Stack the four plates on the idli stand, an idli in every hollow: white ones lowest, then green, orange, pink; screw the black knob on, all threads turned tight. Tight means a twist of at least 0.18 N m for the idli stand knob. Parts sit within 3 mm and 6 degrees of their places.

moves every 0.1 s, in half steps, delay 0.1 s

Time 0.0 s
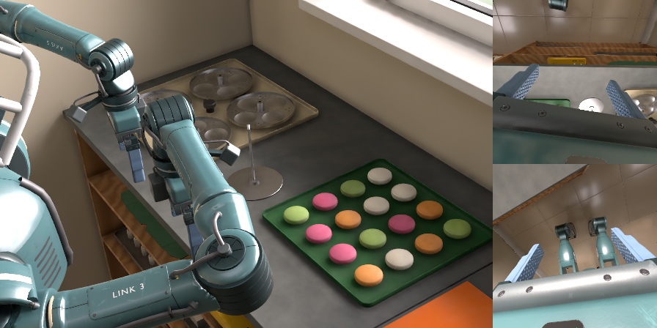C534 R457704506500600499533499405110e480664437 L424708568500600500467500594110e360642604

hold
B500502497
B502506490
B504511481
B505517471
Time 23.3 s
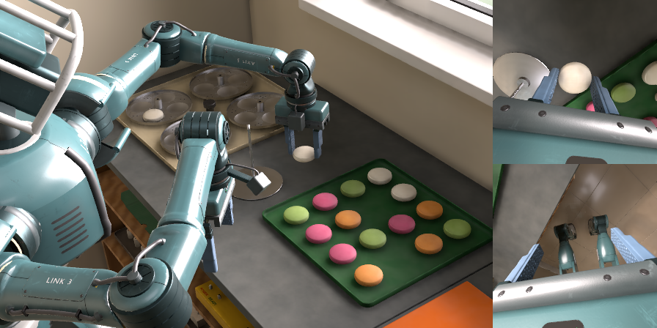C534 R469711506500600500480500402110e453671434 L506752634500600500592500461051e433684650

L427500577499464502500
L430500574499464502500e424516512
L427500575500462500500e425520508
L427500575500464500500e428516505
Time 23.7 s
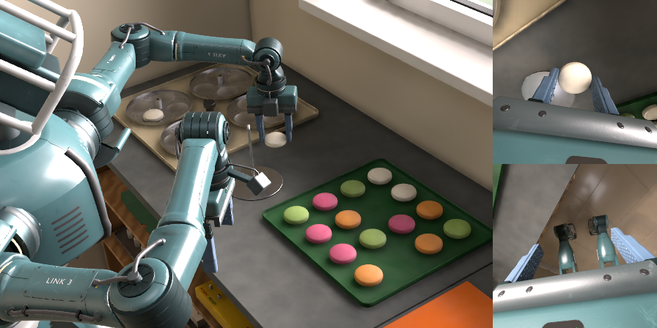C534 R469711506500600500480500402110e453671434 L489752652500600500600500492051e411688655

L427500575500464500500e435514501
L429500576501464502500e438512498
L429500576501462502500e443510495
L427500575500462500500e448510494
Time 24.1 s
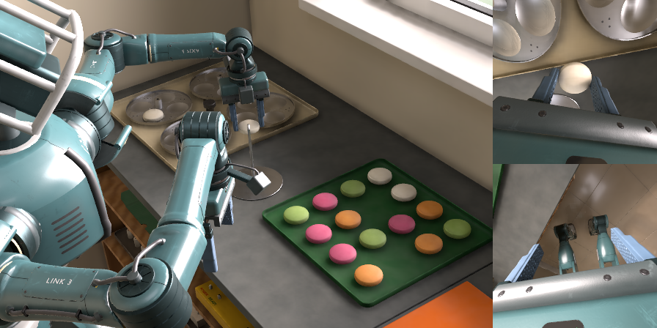C534 R469711506500600500480500402110e453671434 L473752669500600500598500520051e398691654

L430500574500464500500e456506494
L427500575500464500500e464506494
L429498576500464500500e471506494
L430500574502464501500e473506493
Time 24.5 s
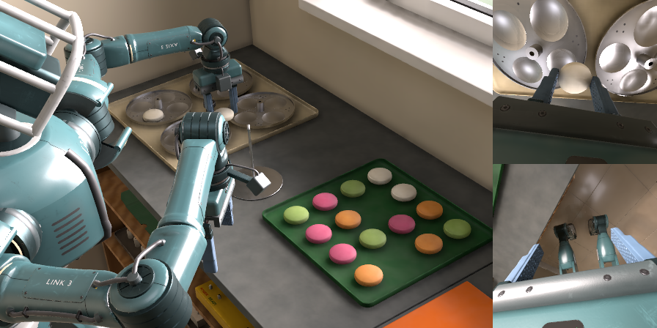C534 R469711506500600500480500402110e453671434 L458752686501600499588500547051e389693653

L430502574502462501500e479504494
L439500562500464500500e488502497
L447500556500466500500
L442506561500470500500
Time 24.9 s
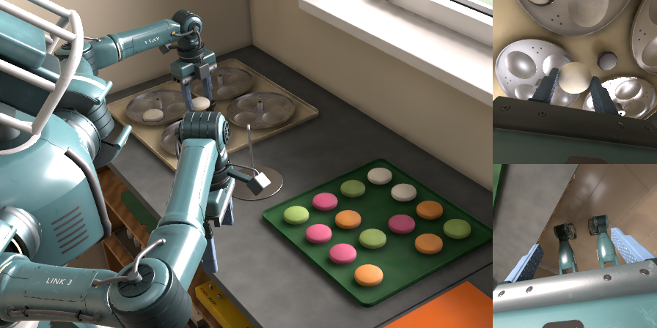C534 R469711506500600500480500402110e453671434 L444752701501600500572500570051e386693652

L433512569499472502500
L442512559501476502500
L462508541502482501500
L480504521502490501500
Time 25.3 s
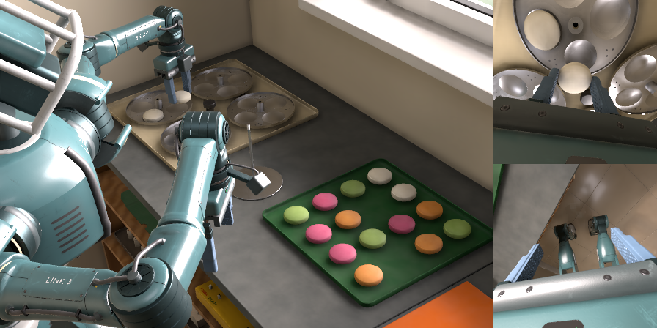C534 R469711506500600500480499402110e453671434 L431754715500600500556500583051e389693653

hold
hold
hold
L499524502
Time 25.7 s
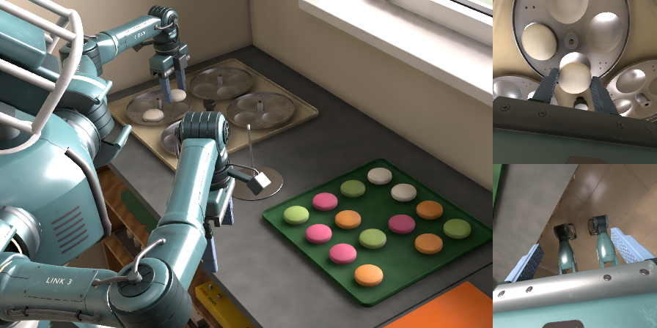C534 R469711506500600500480499402110e453671434 L430754716500600500554500584051e389693653

L499546504e511522499
L499542502
L500526500
L500510500
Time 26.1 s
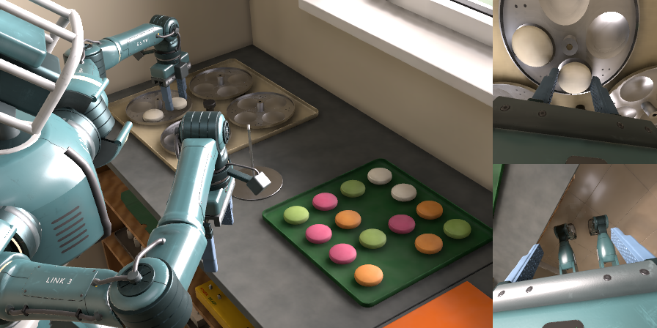C534 R469711506500600500480499402110e453671434 L430761717500600500554500584051e390696653

hold
hold
L500502500500500500512
hold
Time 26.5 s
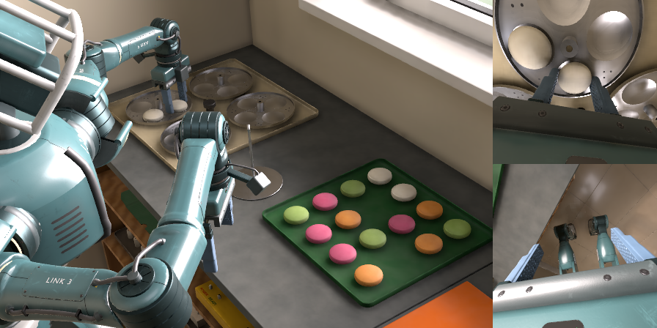C534 R469711506500600500480500402110e453671434 L429763717500600500554500584052e391696653

hold
hold
L501486498
L503464497
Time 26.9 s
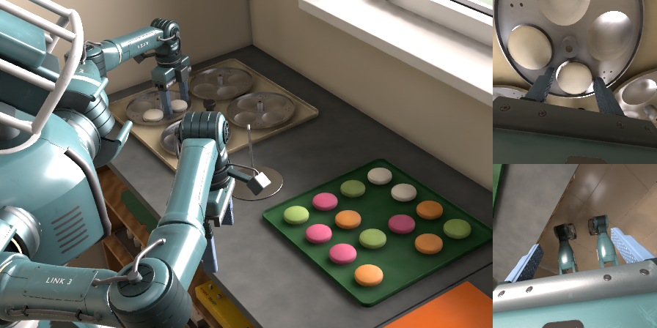C534 R469711506500600500480499402110e453671434 L429763717500600500554500584063e390696653

L513452489500504500500
L529458477500512500500
L548472461502522499500e486496498
L564488447504532499500e486500496
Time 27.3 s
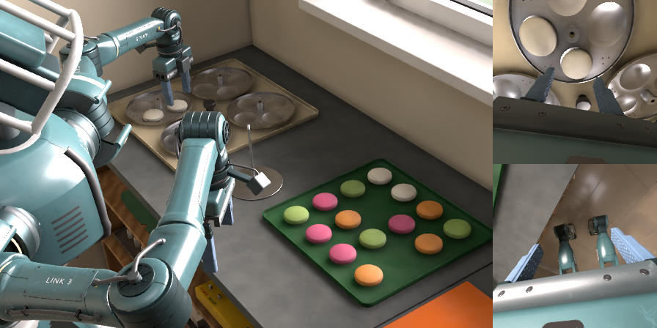C534 R469711506500600500480499402110e453671434 L434754713500600501559499581063e387693653

L575496440506536500500e496502499
L580500435506538500500e506500502
L581500433506538500500e514498504
L581500431504538499500e525496507
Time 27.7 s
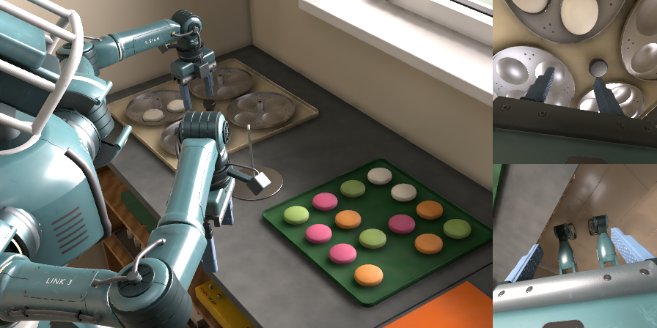C534 R469711506500600500480499402110e453671434 L450753699501600505579496561063e388693653

L583500432504538499500e529496506
L581500433504538499500e536496506
L581500433504538499500e542490507
L581500433504538499500e546488506
